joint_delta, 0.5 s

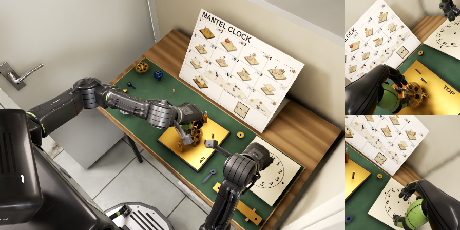R joints 29 17 -2 117 16 -107 9, 497 -255 133, 0 -1 -100, 100 0 0, 42, tips 15 18 124, 24 75 125, 6 75 125, -10 40 66, -21 39 60. L joints 62 15 -71 102 30 -90 65, 493 -28 93, 0 1 -100, -99 17 0, 25, tips 15 -27 124, 24 -67 125, 6 -67 126, -10 -41 64, -22 -40 58. Torso joints 464. Base. Camera 153 -343 1007, 32 39 -87, 68 -73 -8

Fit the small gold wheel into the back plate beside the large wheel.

R501500499500500499500501t500500500i500500500m500500500r500500499l500499499 L520573558543554481457501t500500500i500500500m500500500r500500501l501500501 B500500500
